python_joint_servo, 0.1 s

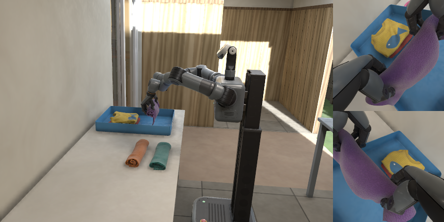R joints 70 81 -71 104 93 -63 22, 587 -289 961, -32 -1 -95, 90 30 -31, 17, tips 19 31 123, 25 64 124, 6 64 124, -14 60 121. L joints 110 25 -105 85 101 -52 68, 579 -119 960, -34 -1 -94, -92 23 32, 13, tips 16 -32 123, 25 -61 124, 6 -62 124, -14 -58 121. Torso joints 629. Base. Camera 215 1862 1605, 12 -95 -30, -99 -13 3
right.servo_j([1.218, 1.416, -1.237, 1.810, 1.625, -1.096, 0.385])
right.gripper.move(0.017)
right.move_thumb(0.019, 0.031, 0.123)
right.move_index(0.025, 0.064, 0.124)
right.move_middle(0.006, 0.064, 0.124)
right.move_ring(-0.014, 0.060, 0.121)
left.servo_j([1.928, 0.443, -1.825, 1.482, 1.761, -0.907, 1.179])
left.gripper.move(0.013)
left.move_thumb(0.016, -0.032, 0.123)
left.move_index(0.025, -0.061, 0.124)
left.move_middle(0.006, -0.062, 0.124)
left.move_ring(-0.014, -0.058, 0.121)
torso.move(0.629)
base.move(0.000, 0.000, 0.000)

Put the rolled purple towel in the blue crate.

right.servo_j([1.207, 1.397, -1.255, 1.754, 1.652, -1.103, 0.334])
right.gripper.move(0.002)
right.move_thumb(0.018, 0.039, 0.121)
right.move_index(0.025, 0.060, 0.124)
right.move_middle(0.006, 0.063, 0.124)
right.move_ring(-0.014, 0.060, 0.120)
left.servo_j([1.890, 0.379, -1.813, 1.399, 1.785, -0.916, 1.154])
left.gripper.move(0.000)
left.move_thumb(0.018, -0.040, 0.121)
left.move_index(0.025, -0.057, 0.123)
left.move_middle(0.006, -0.060, 0.123)
left.move_ring(-0.014, -0.057, 0.121)
